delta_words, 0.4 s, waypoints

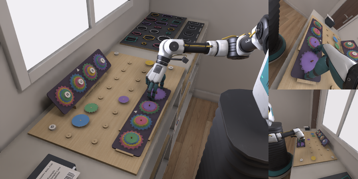R 126 725 928, -1 100 -1, -54 -1 -84, 92, tips 15 -7 124, 23 101 125, 6 100 125, -10 41 64, -21 39 59. Base. Camera 756, 1 61 79, 100 -2 0

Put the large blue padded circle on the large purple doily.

R up 8 close 3t500502501i500498500m500500500r500500501l500499501 B500500500
